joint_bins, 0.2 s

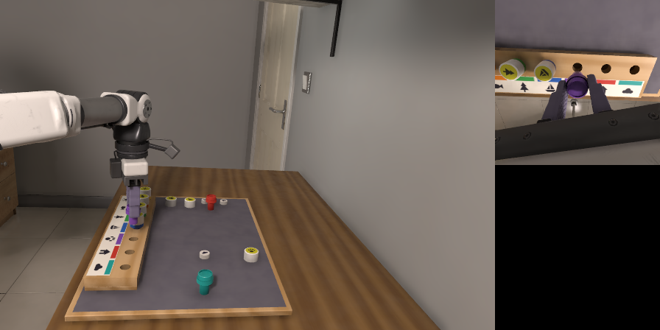R joints 78 103 -82 132 -75 86 -126, 586 -61 115, 1 0 -100, 0 -100 0, 30. Torso joints 602. Base. Camera 478 -851 459, 41 87 -28, 91 -41 9

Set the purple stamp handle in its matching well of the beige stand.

127 124 117 130 118 123 130 0 128 128 128 128
